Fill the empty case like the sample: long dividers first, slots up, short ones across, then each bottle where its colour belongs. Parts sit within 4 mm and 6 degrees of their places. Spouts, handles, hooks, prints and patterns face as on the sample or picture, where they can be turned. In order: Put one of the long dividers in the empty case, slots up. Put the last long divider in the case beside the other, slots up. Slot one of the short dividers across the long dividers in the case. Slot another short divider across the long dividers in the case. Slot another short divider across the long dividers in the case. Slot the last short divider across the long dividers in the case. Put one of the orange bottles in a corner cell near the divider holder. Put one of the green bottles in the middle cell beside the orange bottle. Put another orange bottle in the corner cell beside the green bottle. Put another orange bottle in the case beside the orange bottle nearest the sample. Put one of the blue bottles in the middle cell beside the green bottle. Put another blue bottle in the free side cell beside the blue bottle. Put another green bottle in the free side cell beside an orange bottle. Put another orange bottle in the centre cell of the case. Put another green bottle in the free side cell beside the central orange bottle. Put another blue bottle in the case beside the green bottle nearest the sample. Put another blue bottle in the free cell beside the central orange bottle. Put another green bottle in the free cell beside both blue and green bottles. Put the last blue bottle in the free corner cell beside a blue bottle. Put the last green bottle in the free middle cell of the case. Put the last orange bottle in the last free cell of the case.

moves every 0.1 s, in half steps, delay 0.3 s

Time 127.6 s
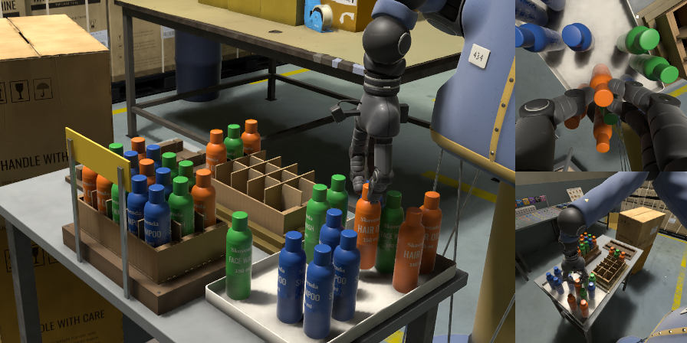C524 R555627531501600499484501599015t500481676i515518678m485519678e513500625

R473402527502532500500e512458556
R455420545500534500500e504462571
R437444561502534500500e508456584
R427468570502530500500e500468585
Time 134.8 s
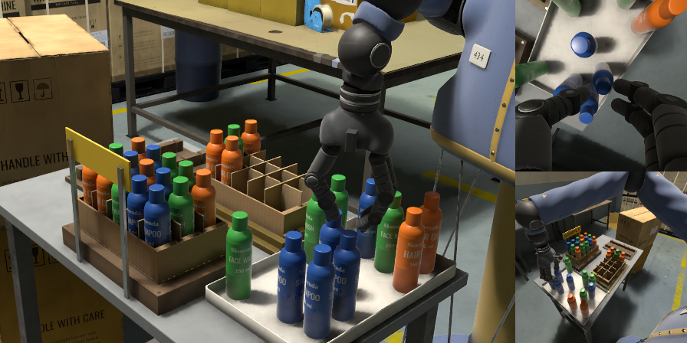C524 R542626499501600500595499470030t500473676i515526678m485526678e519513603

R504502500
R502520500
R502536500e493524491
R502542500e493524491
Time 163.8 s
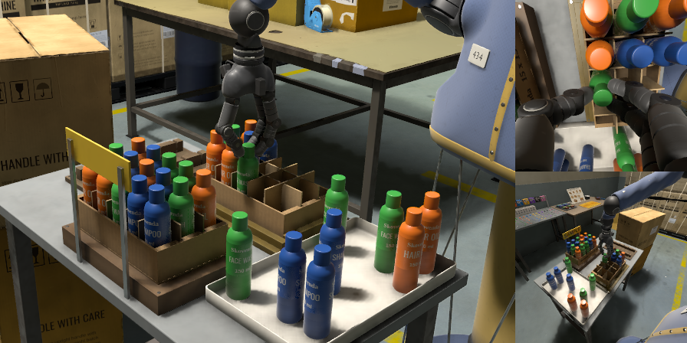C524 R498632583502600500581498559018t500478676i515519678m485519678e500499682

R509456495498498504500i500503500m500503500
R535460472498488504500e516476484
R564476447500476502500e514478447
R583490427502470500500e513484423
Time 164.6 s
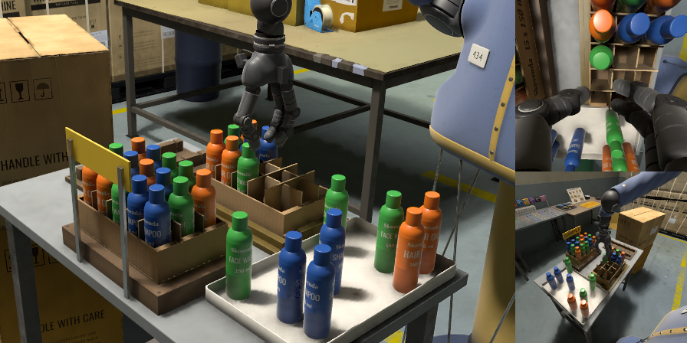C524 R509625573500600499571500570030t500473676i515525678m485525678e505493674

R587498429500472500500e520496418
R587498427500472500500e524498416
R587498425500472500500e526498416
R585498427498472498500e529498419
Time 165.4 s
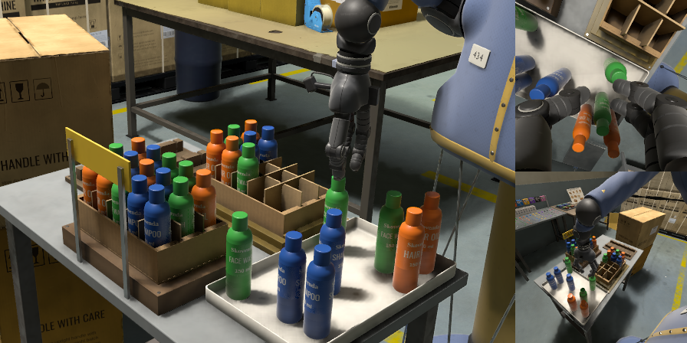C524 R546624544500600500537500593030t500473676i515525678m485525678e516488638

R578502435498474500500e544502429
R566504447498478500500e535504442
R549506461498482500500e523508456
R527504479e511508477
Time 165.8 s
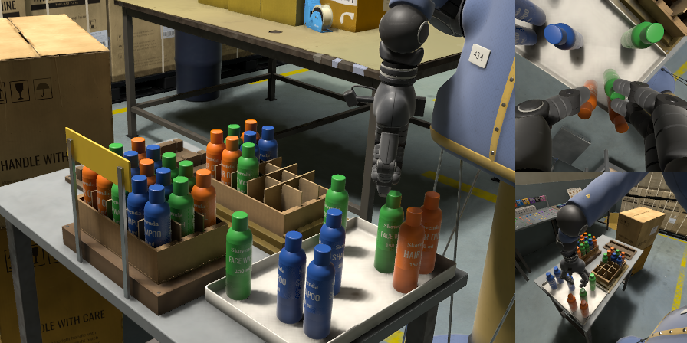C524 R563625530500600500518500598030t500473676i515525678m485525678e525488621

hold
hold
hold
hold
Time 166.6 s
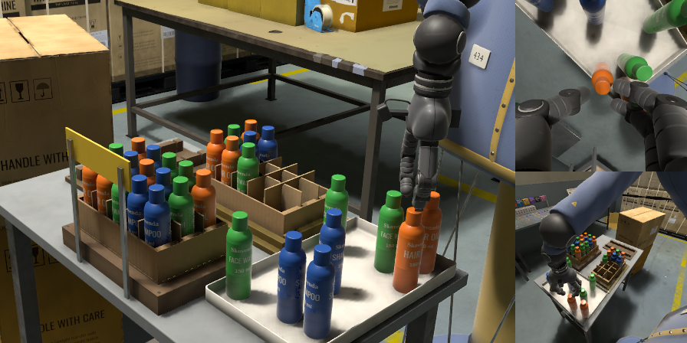C524 R573626521500600499505501600030t500473676i515525678m485525678e532489611

R502538500
R502522500500500500500
hold
R504498500
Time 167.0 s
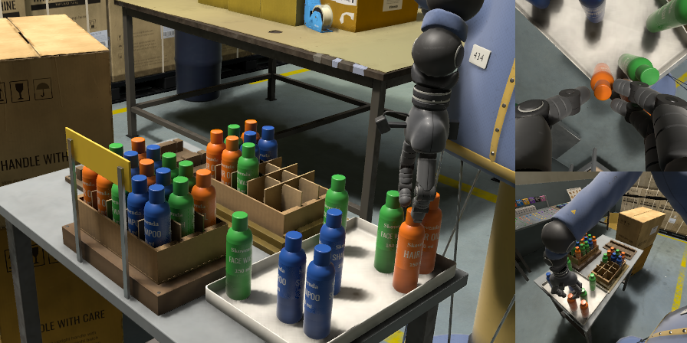C524 R573632521501600500505500600030t500473676i515525678m485526678e530493608

hold
Rt500504500i500496500m500496500
Rt500505500m500495500
Ri500495500m500495500
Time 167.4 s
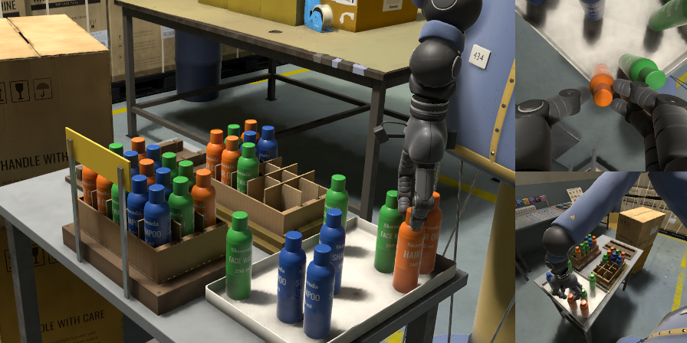C524 R573635521501600500505500600030t500473676i515525678m485526678e529495607

Rt500505500i500495500m500495500
Rt500505500i500495500m500495500
Rt500499500i500500501m500495500
Rt500502499i500499499m500498499
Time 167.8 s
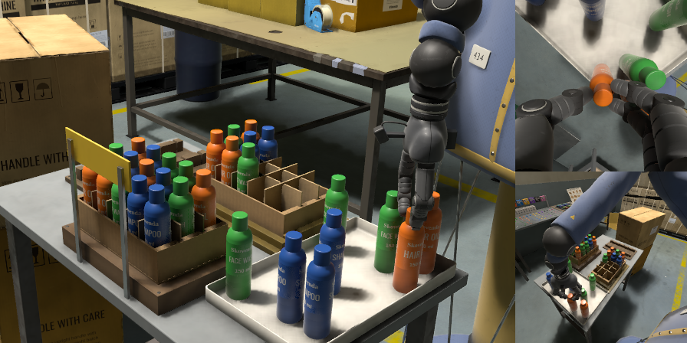C524 R573635521501600500505500600021t500478676i515522678m485521678e529495607

Rt500506498i500496498m500496498
Rt500509497i500495498m500496498
hold
R502494500i500495499
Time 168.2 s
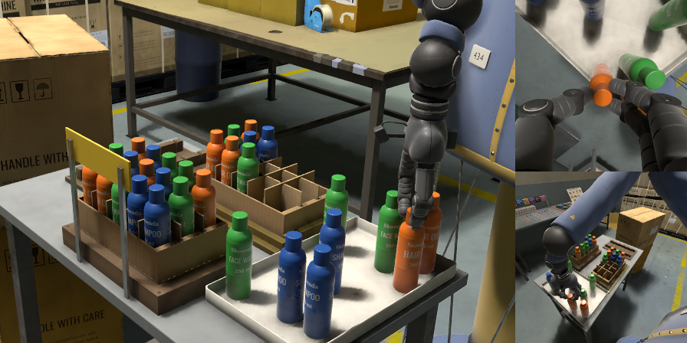C524 R573635521501600500505500600018t500478677i515520678m485518678e529495607

R502468500m500495498
R504436500500504500500e513464524
R504408500500516500500i500494498m500494498
R504394500500526500500
R500388500500530500500t500508497i500493498m500493498
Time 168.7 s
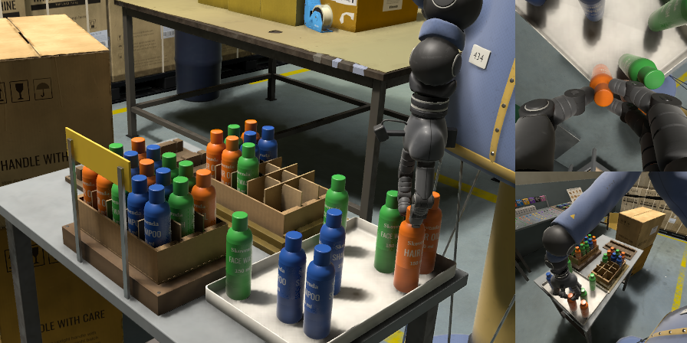C524 R573633521501600500505500600016t500480676i515519678m485519678e530493608

R498392504500530500500t500509497e515456542
R486400517502534500500e510458550
R474412531502536500500e497468558
R456432549502538498500e480480572
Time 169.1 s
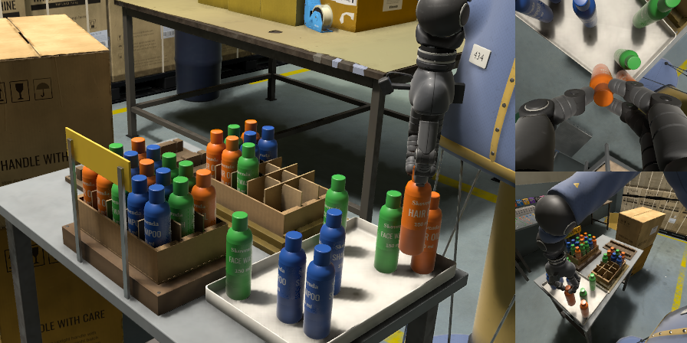C524 R573613522501600499521501598016t500480676i515519678m485518678e532483617

R442452564500538498500e469488581
R433474575502534500500
R431488579502532500500
R431494579502532500500
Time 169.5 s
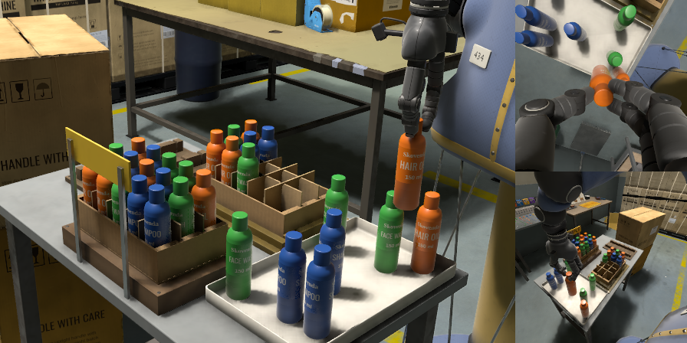C524 R567594528501600499545500589016t500480676i515519678m485518678e532476630

R431498579502530500500e464510586
R430498581502530500500e470510587
R430498581502530500500e472512585
R431498579502530500500e474514584
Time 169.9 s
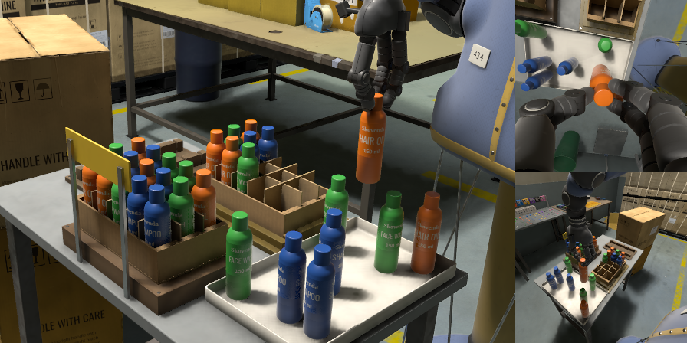C524 R552591544502600499566499575016t500480676i515519678m485518678e523477649

R429498578502530500500e478516584
R433500577502530500500e481518580
R433502577502530500500e483520579
R433506575502530500500e483522575
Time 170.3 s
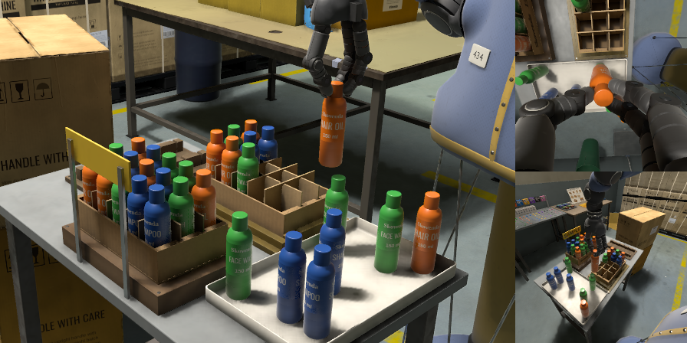C524 R536591561502600499581499559016t500480676i515519678m485518678e516479668

R435510573502532502500e486524571
R440518570504534502500e484528565
R444528564504532500500e483532556
R460536546502528500500
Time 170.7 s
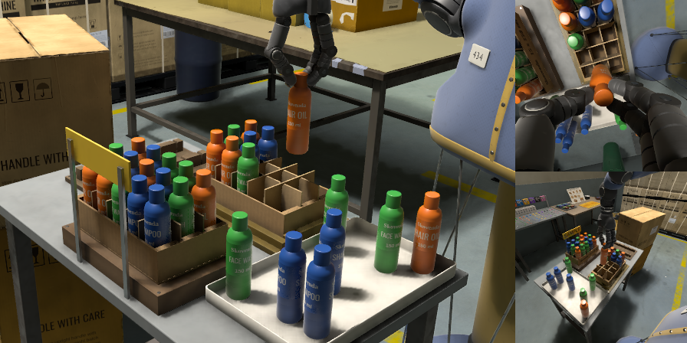C524 R521592577503600499592497540016t500480676i515519678m485518678e512483686

R477538526502522502500
R495524509502512502500
R502508500
hold
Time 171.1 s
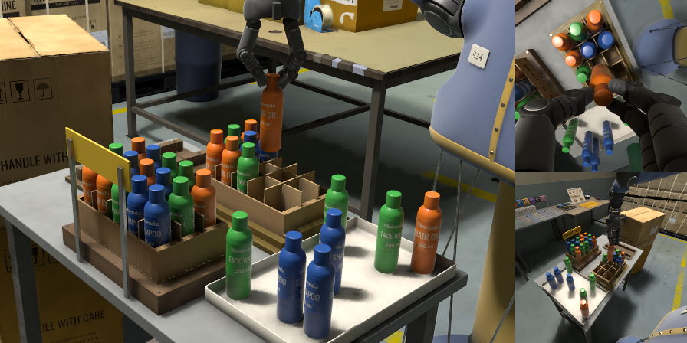C524 R508598590503600499598497518016t500480676i515519678m485518678e509489699

hold
hold
hold
R502516500500498498500m500492497
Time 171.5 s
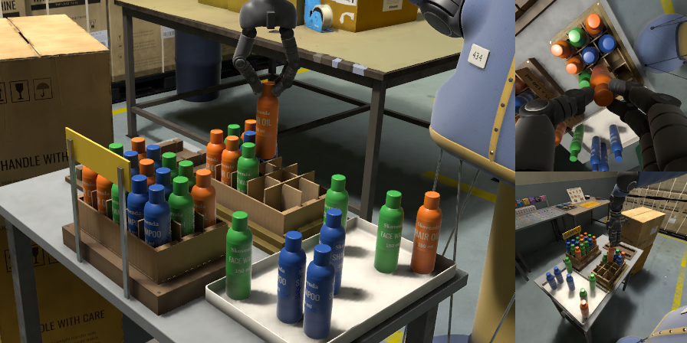C524 R507602592503600500599498512016t500480676i515519678m485518678e507491699

R502532502502496498500
R502538502502496498500
R502534498e487516494
R504538498e484520496
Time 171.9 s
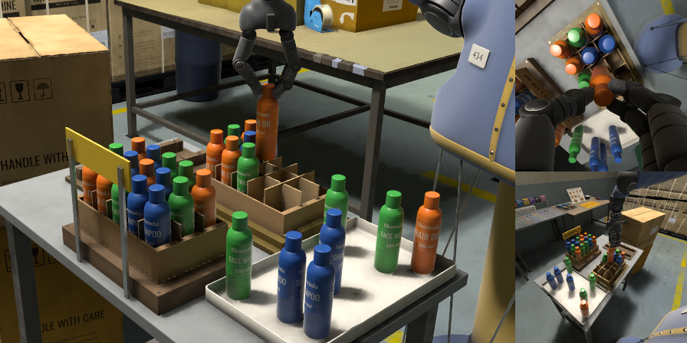C524 R507604592503600500599497513016t500480676i515519678m485518678e507492699

R504546498e480526496
R502562500e475538493
R502572498e473542491
R504568498e475540489
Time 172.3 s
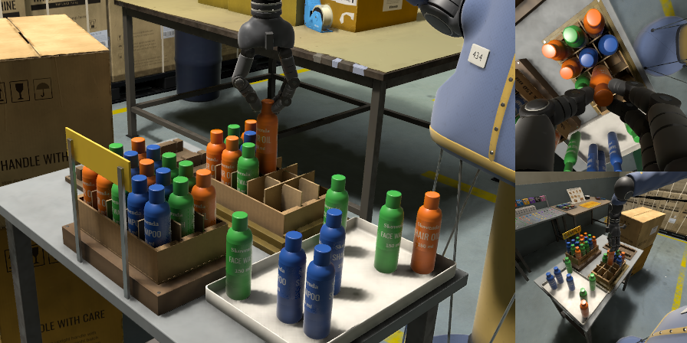C524 R507613592504600501599496515015t500480676i515519678m485518678e504496697

R504556498e479534494
R504538500
R504522500
R502508498
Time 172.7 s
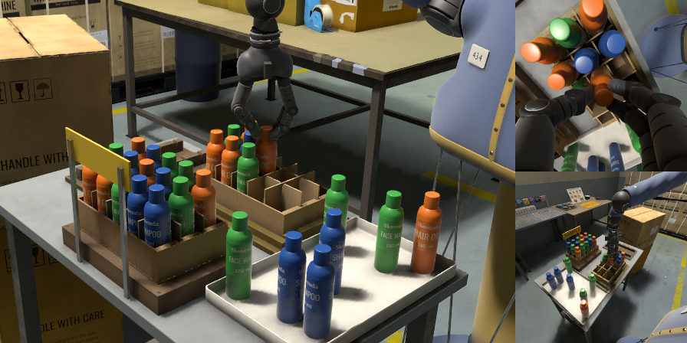C524 R507628592504600501599496514015t500480676i515519678m485518678e499503694

R502502498
hold
hold
Rt500507498i500495498m500494498
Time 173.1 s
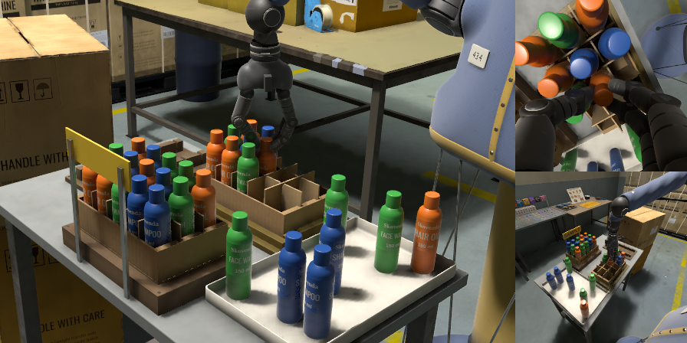C524 R507632592504600501599496514015t500480676i515519678m485518678e497507692

R502496500t500502499i500498499m500498499
R502494498t500499500i500501500m500501500
R502494498t500498500i500502500m500502500
R502494498t500497500i500503500m500503500
R504490500t500496500i500504500m500504500
R504472500498500504500t500495500i500505500m500505500
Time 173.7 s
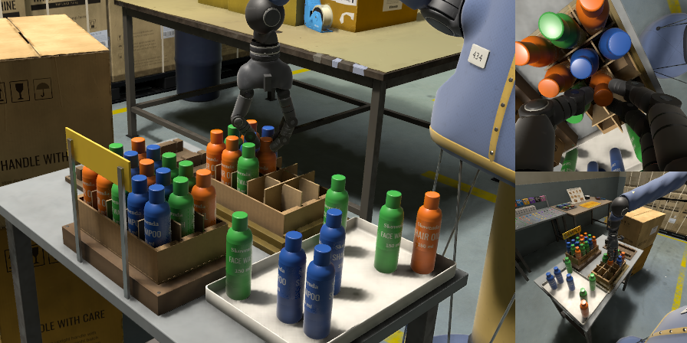C524 R507632592504600501599496514017t500479676i515520678m485519678e497507693

R509456495497498508500
R533460472497488506500t500498500i500502500e514472480
R561476447500476502500e509474443
R575490430502470500500e505480420
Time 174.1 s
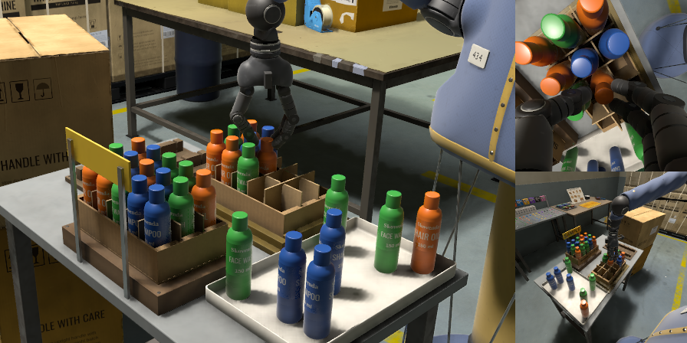C524 R507630592503600500599497514026t500475677i515524678m485523678e498505694

R577496426500470500500e505486418
R579496427500470500500e507490418
R579496429498470500500e510490417
R581496429498470500500e512492415
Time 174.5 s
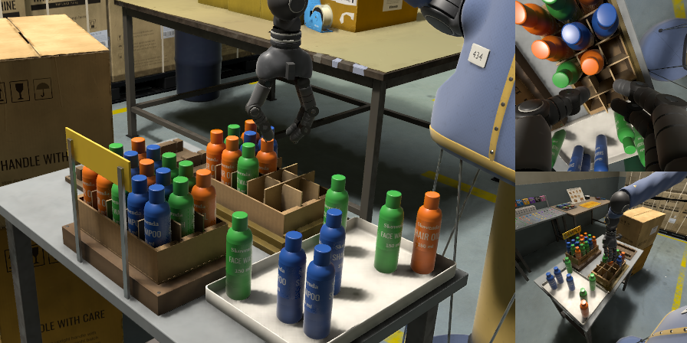C524 R517624583500600500596500529030t500473677i515526678m485525678e501499683

R579496429500470498500e516492413
R579498429500472498500e518496413
R577498428498472500500e522496416
R576498430498472500500e524498418
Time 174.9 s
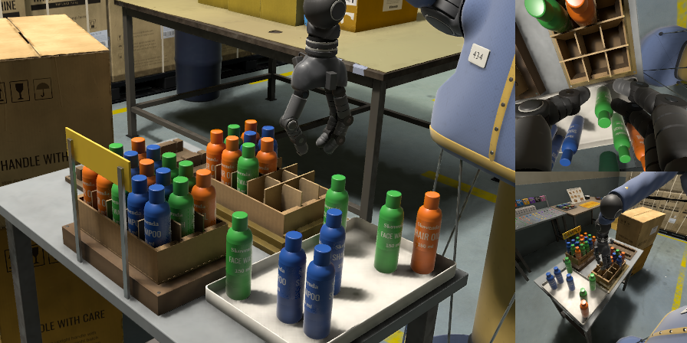C524 R533624568500600500587501549030t500473677i515526678m485525678e504496664

R574500432500472500500e526500418
R572500432500472500500e529500419
R570502436498472498500e529500425
R559504446498476498500
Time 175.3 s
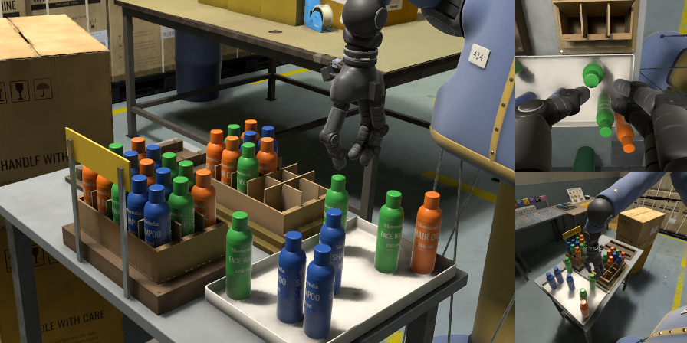C524 R550624553500600500575500566030t500473677i515526678m485525678e510494645

R543506463498482500500
R524506481
hold
R502498500500500500500
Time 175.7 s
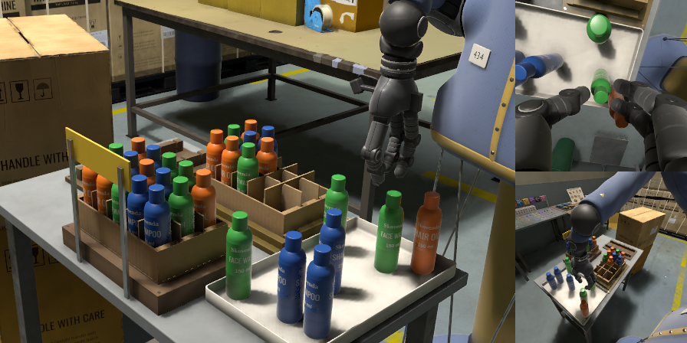C524 R564625540501600500561500579030t500473677i515526678m485525678e517493629

hold
R504500498
R504518498
R502536498
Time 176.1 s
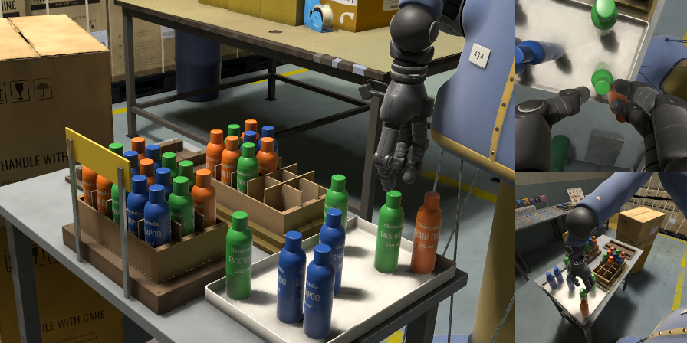C524 R566626538500600500558500582030t500473677i515526678m485525678e518493626

R500544498
R502540498
R504524498
R504506500
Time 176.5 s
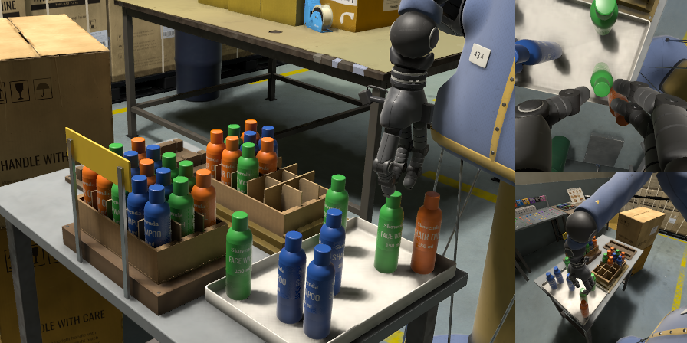C524 R566629538500600500558500582030t500473677i515526678m485525678e517496624

hold
hold
Rt500504500i500495500m500495500
Rt500505500
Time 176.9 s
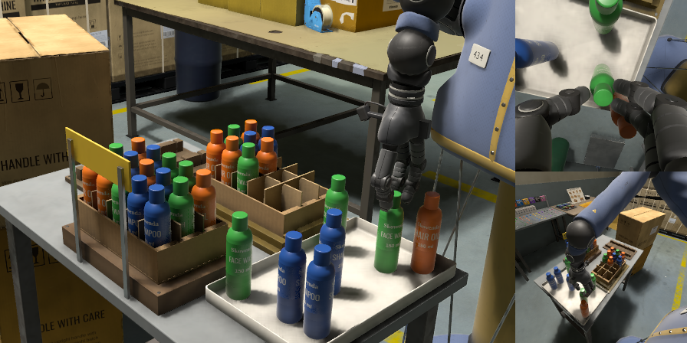C524 R566635538500600500558500582030t500473677i515526678m485525678e516500621

Rt500505500i500494500m500495500
Rt500505500i500494500m500495500
Rt500505500i500494500m500495500
Rt500500499i500494500m500498500
